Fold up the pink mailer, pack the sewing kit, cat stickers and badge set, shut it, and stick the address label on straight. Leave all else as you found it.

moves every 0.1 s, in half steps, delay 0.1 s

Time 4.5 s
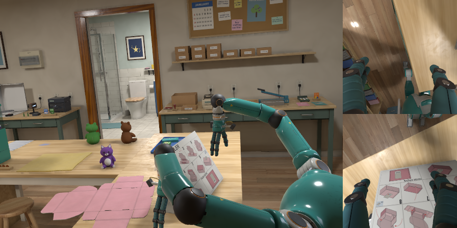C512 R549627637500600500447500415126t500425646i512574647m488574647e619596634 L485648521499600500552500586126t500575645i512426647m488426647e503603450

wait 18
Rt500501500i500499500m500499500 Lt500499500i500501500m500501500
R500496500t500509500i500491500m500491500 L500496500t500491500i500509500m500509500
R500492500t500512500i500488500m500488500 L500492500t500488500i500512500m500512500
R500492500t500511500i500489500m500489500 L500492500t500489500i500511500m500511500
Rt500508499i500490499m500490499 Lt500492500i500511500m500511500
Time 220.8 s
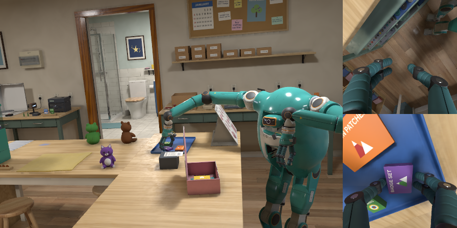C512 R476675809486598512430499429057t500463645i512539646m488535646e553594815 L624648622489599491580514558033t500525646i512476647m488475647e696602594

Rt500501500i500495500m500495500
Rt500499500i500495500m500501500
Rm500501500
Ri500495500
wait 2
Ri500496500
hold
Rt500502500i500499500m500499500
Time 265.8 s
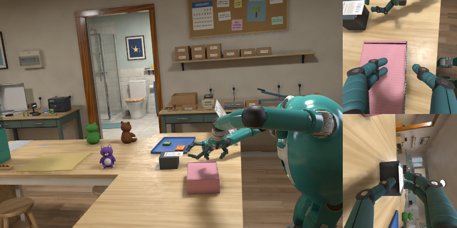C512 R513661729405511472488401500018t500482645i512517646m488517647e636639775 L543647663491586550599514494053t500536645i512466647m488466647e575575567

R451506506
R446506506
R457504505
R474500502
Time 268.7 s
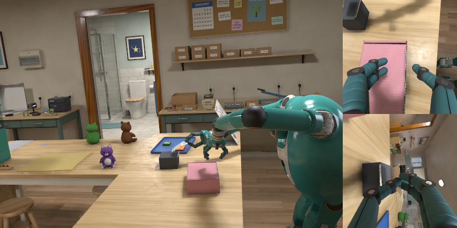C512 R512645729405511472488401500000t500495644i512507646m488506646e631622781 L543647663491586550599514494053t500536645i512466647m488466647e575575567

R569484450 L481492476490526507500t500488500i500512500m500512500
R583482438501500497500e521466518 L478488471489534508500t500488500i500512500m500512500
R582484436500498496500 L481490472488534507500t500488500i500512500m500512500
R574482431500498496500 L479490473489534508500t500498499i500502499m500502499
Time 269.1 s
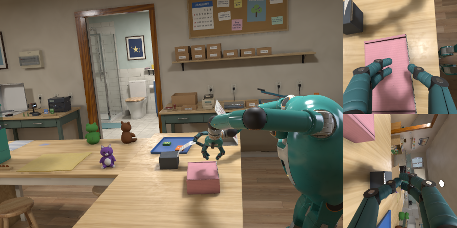C512 R526642719405513472487401501000t500495644i512507646m488506646e635618784 L540645658496589546595518475030t500524645i512477647m488477647e575576566

R567486426500498496500 L479490473489534508500t500495499i500505499m500505499e497498504
R550488419500498496500 L478488471489534508500t500499500i500501500m500501500e498496505
R531492418500500496500 L478490471489532508500t500497500i500503500m500503500e498498508
R514494416500498496500 L478490471489532508500t500495499i500505499m500505499
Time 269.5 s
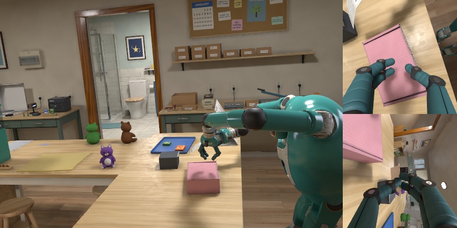C512 R539639703406516471483401501000t500495644i512507646m488506646e633617784 L535643652501592538584520450021t500520645i512481646m488481646e574577567

R503500415499498494500e435530455 L478492471489534508500t500501500i500501500m500500501
R496498416499498494500e432528448 L479490473489534508500t500498500i500502500m500502500
R494500415e432528441 L479488473489532508500t500500502i500500501m500500501
R494502415500498496500 L479490473489532508500t500499500i500501500m500502499
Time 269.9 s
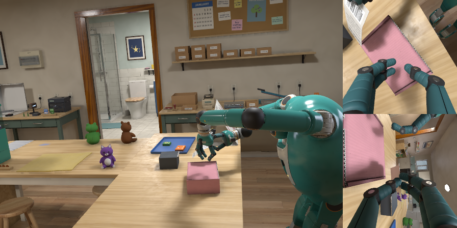C512 R540639684407519470479402501000t500495644i512507646m488506646e620623774 L531641645504595530568519429017t500518645i512484646m488483647e574576568

R492498416499500494500 L479490473487532509500t500500501i500500501m500501500
R494500415499500494500 L481490472487534509500
R494500424500498496500e451514433 L481490472489534508500
R497500452 L479490473489532508500m500499500
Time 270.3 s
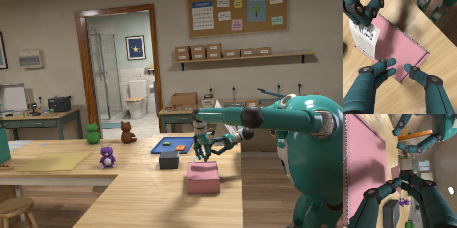C512 R538639668407522470476403502000t500495644i512507646m488506646e607630759 L527639639504598521550516415016t500517646i512484647m488485646e573576571

L479490473489532508500i500500499
L482488474489532508500
L482488474489532508500e500488509
L479490473489534508500e500488509
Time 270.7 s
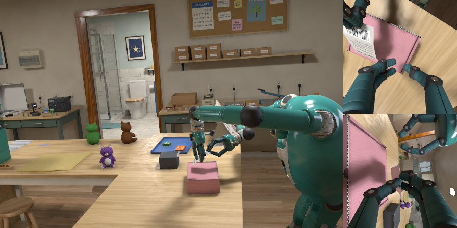C512 R538639662408523469475403501000t500495644i512507646m488506646e603630754 L522637632502599511524510403016t500517646i512484646m488484646e573575572

L478492471489532508500
L481492472487532509500
L482488474489530508500
L489494483493520504500
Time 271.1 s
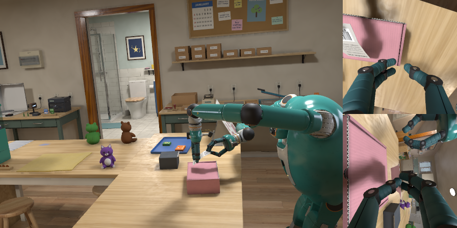C512 R538639662408523469475403501000t500495644i512507646m488506646e603630754 L518634626498600502499502400016t500517646i512484646m488484646e573573573

hold
hold
L500500500
R497504499
R487520500500502500500
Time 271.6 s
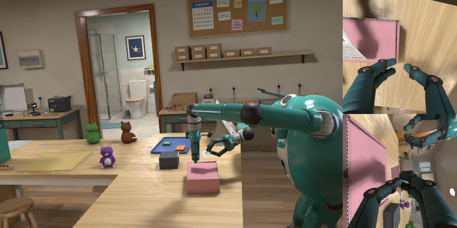C512 R538639662408523469475403501000t500495644i512507646m488506646e603630754 L517634624497600500493500400016t500517646i512484646m488484646e573573573

R479538500501502497500 L499502507500502500500
R487542500500502496500 L497518542500512500500
R496536500500500491500 L496534582500522500500
R504530503498500479500e494488501 L497542601500526500500e482526586
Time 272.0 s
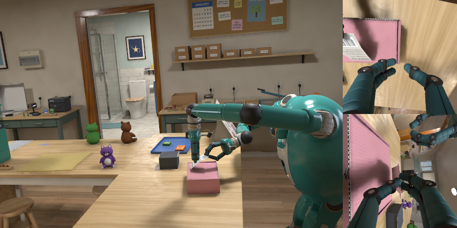C512 R535645662408525470474404501000t500495644i512507646m488506646e604633753 L516635628497600500489500401016t500517646i512484646m488484646e572574576

R507522501497500468500 L495540602501526502500e489524590
R509520500499500464500 L497540601501528502500e494530596
R508520498499500464500 L497546597500526500500e500538598
R504512500498500479500 L497544572500520500500
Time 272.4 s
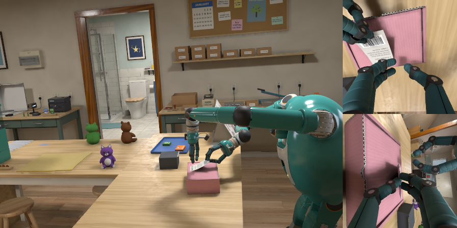C512 R536651662415542470455411503000t500495644i512507646m488506646e602630753 L515644650497600501470500405016t500517646i512484646m488484646e569580596

R500504500498500492500 L497544547501512502500
L498536522
L500536509501502502500
Rt500524485i500480489m500477487 L499536503
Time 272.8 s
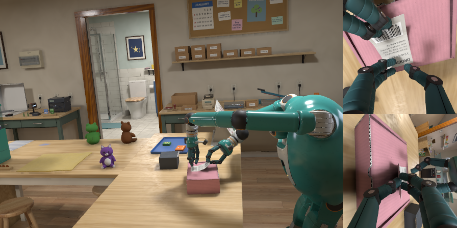C512 R537653662419550470446416504000t500495644i512507646m488506646e601628753 L515654661497600501460500408016t500517646i512484646m488484646e570587608

L499534503
L501522502
L501518502
L501518502499500498500i500500501
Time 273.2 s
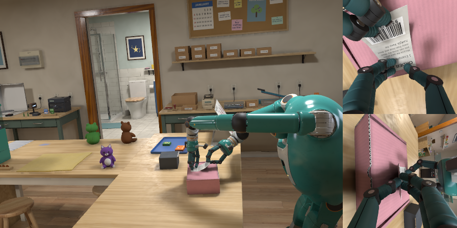C512 R537653662419550470446416504000t500495644i512507646m488506646e601628753 L515658662496600501460500408016t500517645i512484646m488484646e570590609

hold
R500498500
Rt500519489i500484492m500483491
R497494499t500507497i500494498m500494498
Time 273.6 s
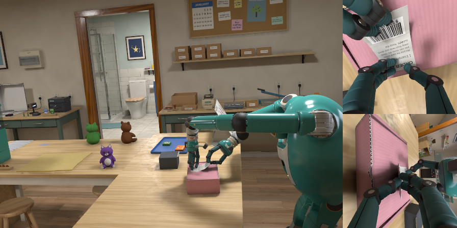C512 R537653662419550470446416504000t500495644i512507646m488506646e601628753 L515658662496600500460499408016t500517645i512485646m488484646e570591610

R496490500t500499500i500501500m500501500 Li500499501m500500501
Rt500498500i500502500m500502500
R496496500t500497500i500503500m500503500
Rt500496500i500504500m500504500
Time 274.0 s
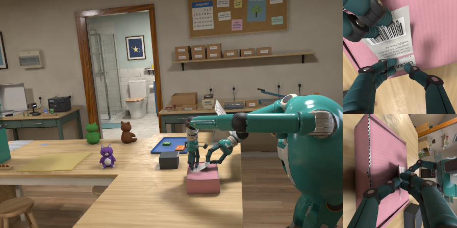C512 R537652662419550469446416504000t500493645i512508646m488507647e600627753 L515658662496600500460499408016t500517645i512485646m488484647e570591610

Rt500492500i500505500m500507500 Li500498501
R498498501t500491500
Rt500492501i500503501
Rt500494501 Lt500500501
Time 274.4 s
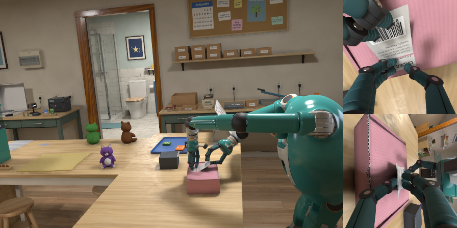C512 R537652662419550469446416504010t500486645i512512646m488513646e600627753 L515658662496600500460499408016t500517645i512485646m488484647e570590610

R500500500
R504500500t500498500 Li500497501
R508502498t500501500
R511500499 Lt500500501
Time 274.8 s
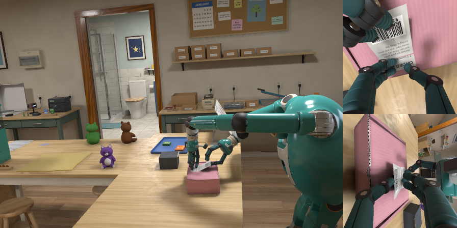C512 R537652662419550470446416504018t500480646i512514647m488515647e601627753 L515658662496600500460499408015t500517645i512485647m488484647e570590610

R514500497t500503499
R517500498t500504499 Li500497501
R521498498t500505499
R526498498t500505498
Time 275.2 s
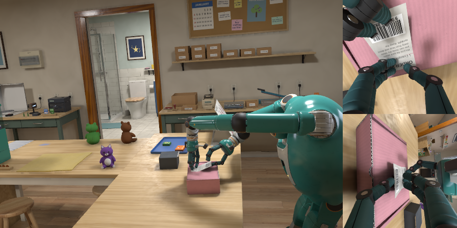C512 R539652662419550470447416504017t500481646i512514647m488515647e601628753 L515658662496600500460499408015t500516645i512484647m488484647e570590610

R532498497
R536498495t500504498 Lt500503501m500499500
R532496497 Lt500504501
R513500500t500500501
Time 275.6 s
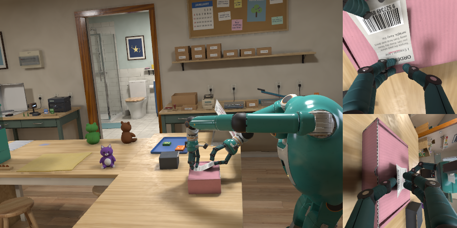C512 R543652662419550469447416504013t500484645i512514647m488515647e602630753 L515658662497600501460500408013t500514645i512484646m488484647e570591610

Rt500499501 Lt500505502
hold
Rt500499500 Lt500505502i500498502
Lt500506502
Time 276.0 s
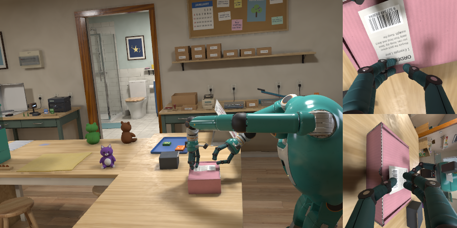C512 R547652662419550469446416504013t500485646i512514647m488515647e602630753 L515658662497600501460500408014t500515645i512484646m488484647e570591610

hold
R496502500 Lt500506502
R495502498 Lt500506502i500497502
Lt500507502
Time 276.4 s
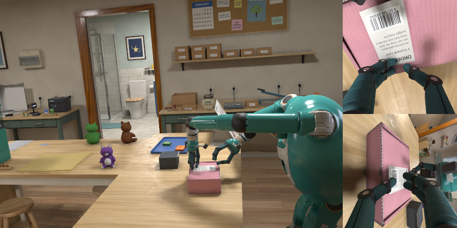C512 R546652662419550469446416504013t500484646i512514647m488515647e602630753 L515658663497600501460500409014t500516645i512485646m488484647e570591610

hold
hold
R529502496504504500500e493502488 Lt500514502i500489502m500494500
R557506492508508498500e490512472 L499514494t500519502i500484502m500491500
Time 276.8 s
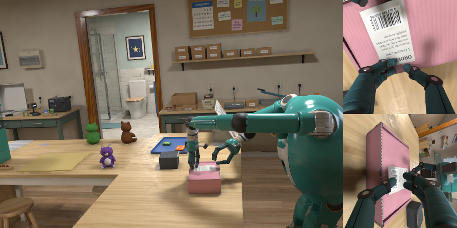C512 R546652661419550469446416504013t500484646i512514647m488515647e602630753 L515658663497600501460500409014t500516645i512485646m488484647e570591610

R561520486508506494500e496522471 L503502494500494500500t500520502i500482502
R548536484504502491500e502528474 L514492497500488500500t500517501i500483501
R530548480506504494500e501532468 L531490499500478500500t500511500i500488500
R517558480510508497500e499536455 L543492500500470500500t500496499i500501499
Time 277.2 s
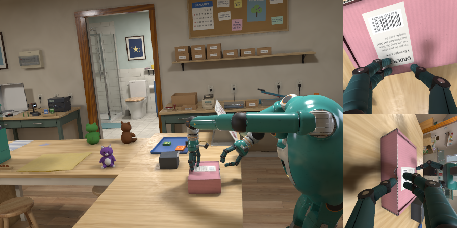C512 R557655659420554475444417502013t500484646i512514647m488515647e601634747 L516658662497600501462500407040t500532647i512473648m488476647e569589608

R510550481512514501500e497534447 L539496497500472500500t500491499i500507499
R508542485513518502500 L530502498499478498500t500490499
R506536486514518504500 L524504499501482497500i500505500
R505532488514516504500 L522508499501484497500t500497500
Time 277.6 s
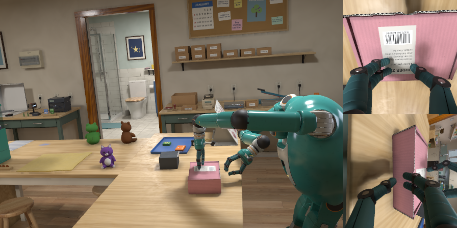C512 R561666655418556487444417500013t500484646i512514647m488515647e601642737 L524656662496600500482499402039t500529646i512472647m488475647e569585601

R503520494508512502500 L522516499
L520524499500498500500
R500502500 L512520498
L506510499
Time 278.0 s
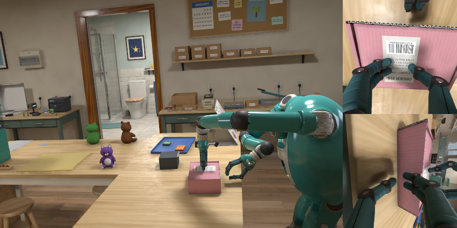C512 R561671654416554497446416500013t500484646i512514647m488515647e601645729 L529659662496600500490500401035t500527645i512475647m488475647e569585599

L512500498e501490497
L523488497
L536488495
L545498495
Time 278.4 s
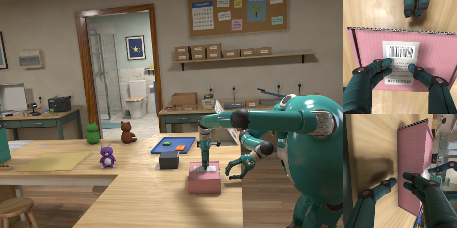C512 R561671654416554497446416500013t500484646i512514647m488515647e601645729 L531658662496600500489500401035t500526646i512475647m488475647e569583597

L537512496
L521522498
L509518500
L502510499
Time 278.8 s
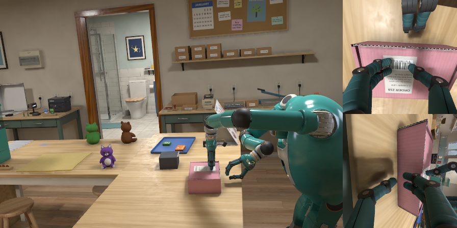C512 R561671654416554497446416500013t500484646i512514647m488515647e601645729 L539659661496600500489500401035t500527646i512475647m488475647e569582594

L485510501
L467508502
L454508504
L453508505
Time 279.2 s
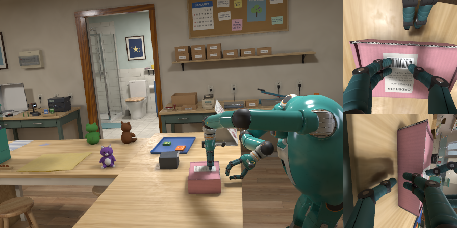C512 R561671654416554497446416500013t500484646i512514647m488515647e601645729 L536659661496600500489500401034t500526645i512475646m488475647e569583595

L453508505
L453508505
L452508503e503512535
L454508504i500499500m500499500e503512535
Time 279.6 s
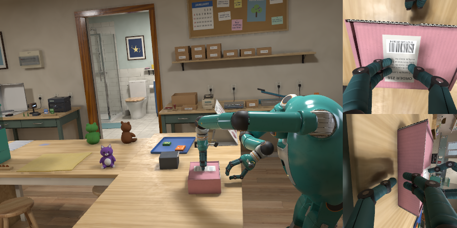C512 R561671654416554497446416500013t500484646i512514647m488515647e601645729 L527659662497600500490500401033t500526645i512475646m488475646e569586601

L470510502
L487506500
L493492499t500501501i500498501m500498501
L495474496
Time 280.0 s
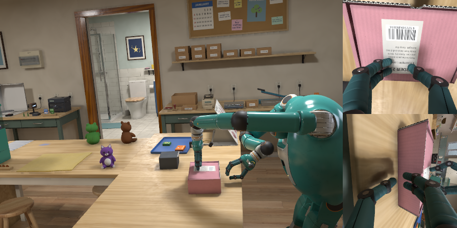C512 R561671654416554497446416500013t500484646i512514647m488515647e601645729 L521658663497600500490500401033t500525645i512475646m488475646e569588605

L501450484i500499500m500499500
L505438466i500501500m500501500
L508444446
L509454432e505460427
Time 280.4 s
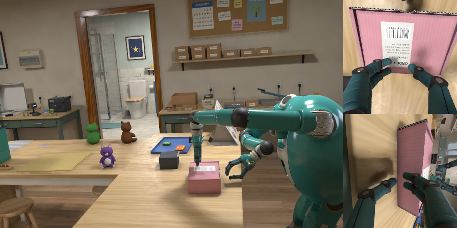C512 R561670654416554497446416500013t500484646i512514647m488515647e601645729 L521649659496600500489500401036t500527646i512474647m488474647e569582600

L512464419e508464421
L513468414e512470417
L515470413
L515472413
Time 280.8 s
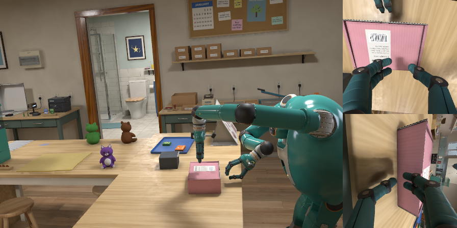C512 R561670654416554497446416500013t500484646i512514647m488515647e601645729 L523641645496600500489500401035t500527646i512475647m488475647e571574583

L513470414
L513472418
L510484450
L503496485
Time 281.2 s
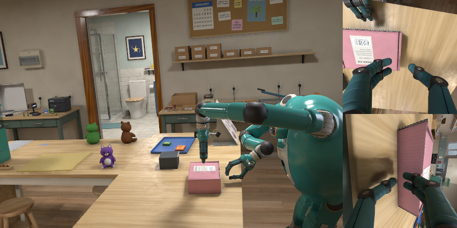C512 R561671654416554497446416500013t500484646i512514647m488515647e601645729 L527634624496600500489500401035t500527646i512475647m488475647e576571566

L500502500
hold
hold
hold
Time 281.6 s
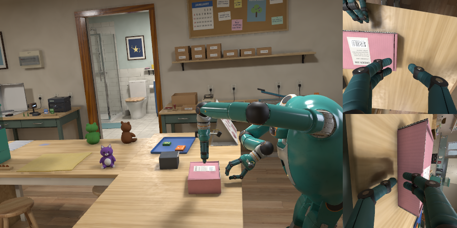C512 R561671654416554497446416500013t500484646i512514647m488515647e601645729 L527633622496600500489500401035t500527646i512475647m488475647e577571564

R502500499
R504500498 L500500500
hold
hold
R500500500
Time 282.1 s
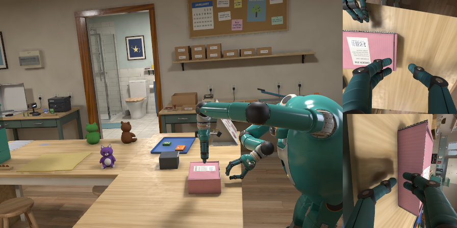C512 R562671654416554497446416500013t500484646i512514647m488515647e601645729 L527633622496600500489500401035t500527646i512475647m488475647e577571564

hold
R489500501502504499500
R472500503503512496500
R461500503502516495500
R459500504503514496500e488490481
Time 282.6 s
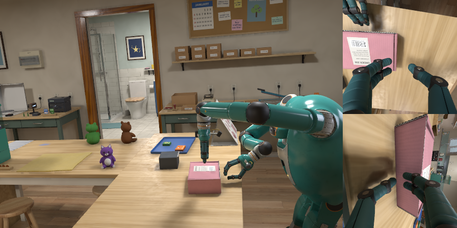C512 R559671654417555501445417501013t500484646i512514647m488515647e600645727 L527633622496600500489500401035t500527646i512475647m488475647e577570564

R459500504502510499500e487488489
R459500504500506500500e490490494
R451500506500504500500e491488500
R440500507i500501500e490484503 L500500500
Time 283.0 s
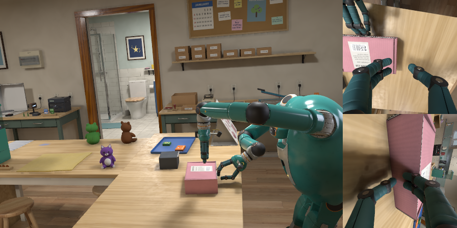C512 R549671655418557508444418505013t500484646i512514647m488514646e598643724 L527633622496600500489500401035t500527646i512475647m488475647e577571564

R430500508e488482504
R428500509e488482504
R430500508e489482501
R430500508499500503500e489482497
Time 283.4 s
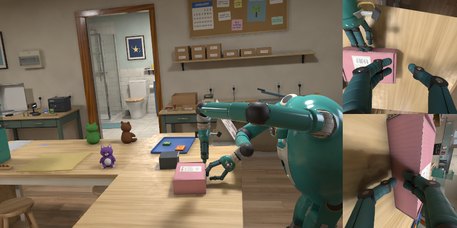C512 R534671657418557509444418505013t500484646i512514647m488514646e596640724 L527633622496600500489500401035t500527646i512475647m488475647e577571564

R430500508e488482495
R430500508e489482492
R430500508501498502500e487482489
R430500508
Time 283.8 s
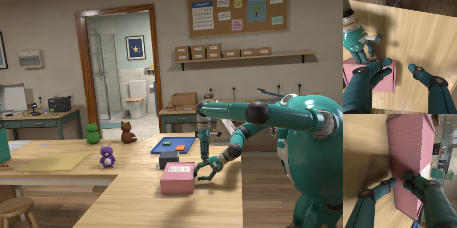C512 R520670658418556509444417506013t500484646i512514647m488514646e593636723 L527633622496600500490500401035t500527646i512475647m488475647e577571564

R430502508
R430500508
R430500508499500503500
R430500508
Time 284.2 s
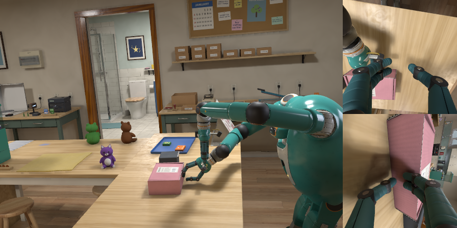C512 R503670660417555509445417505013t500484646i512514647m488514646e591632718 L527633622496600500489500401035t500527646i512475647m488475647e577571564

R430500508e487474462
R430500508e487472457
R453496505
R497494499499500498500
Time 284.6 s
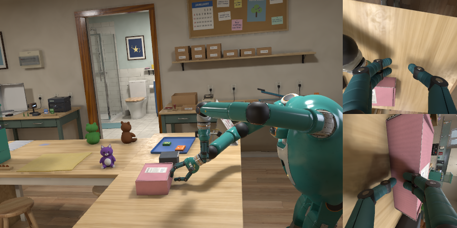C512 R487670662417554509446416505013t500484646i512514647m488514646e588627710 L527633622496600500490500401035t500527646i512475647m488475647e577570564

R526488498498500496500
R535488497500500496500
R529492498
R512496498501500497500
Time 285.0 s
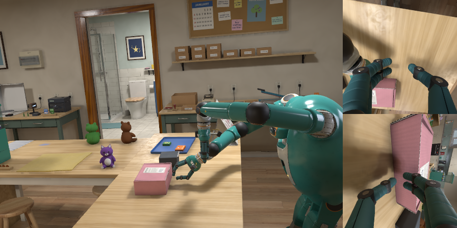C512 R492668661418556509444417505013t500484646i512515647m488514646e588627712 L527633622496600500489500401035t500527646i512475647m488475647e577571564

R503500501
hold
hold
hold
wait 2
